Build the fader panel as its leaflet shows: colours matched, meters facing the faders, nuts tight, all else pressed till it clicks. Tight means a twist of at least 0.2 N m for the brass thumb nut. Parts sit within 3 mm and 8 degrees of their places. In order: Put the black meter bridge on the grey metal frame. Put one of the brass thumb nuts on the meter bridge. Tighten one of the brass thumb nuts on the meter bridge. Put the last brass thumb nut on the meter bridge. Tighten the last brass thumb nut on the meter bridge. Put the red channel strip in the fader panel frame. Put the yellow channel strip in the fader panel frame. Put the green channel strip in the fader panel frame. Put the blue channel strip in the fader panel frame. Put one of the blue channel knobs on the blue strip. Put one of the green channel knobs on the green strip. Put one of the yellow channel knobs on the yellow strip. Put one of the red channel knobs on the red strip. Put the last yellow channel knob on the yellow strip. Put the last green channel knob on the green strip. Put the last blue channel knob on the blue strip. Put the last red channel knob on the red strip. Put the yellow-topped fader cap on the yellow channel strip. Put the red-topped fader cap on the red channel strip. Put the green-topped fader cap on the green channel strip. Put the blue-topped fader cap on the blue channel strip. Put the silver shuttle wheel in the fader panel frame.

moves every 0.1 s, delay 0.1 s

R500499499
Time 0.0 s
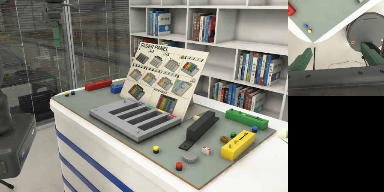C520 R409543526500600500518500402110e385441448

R503499495
R508499489
R517498477
R527498464
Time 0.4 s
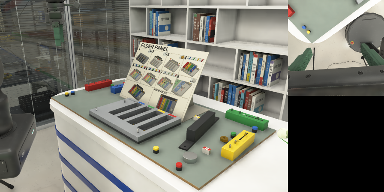C520 R412543523500600500518500402110e386441446

R535497454
R539497450
R540496448
R541496447
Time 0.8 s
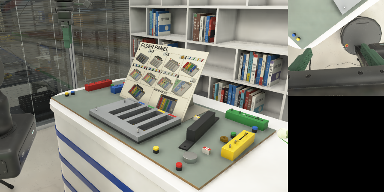C520 R427542504500600500518500402110e387439435

R541497446
R541497446
R541496447
R541496447
